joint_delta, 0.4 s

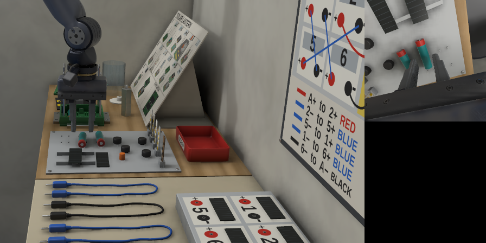R joints 23 45 99 0 36 70, 440 -163 845, 1 0 -100, -100 5 -1, 30. Torso joints 520. Base. Camera 425 -1413 1283, 19 93 -31, 98 -18 7

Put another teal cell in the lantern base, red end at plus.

R499507496497501501500 B500500500
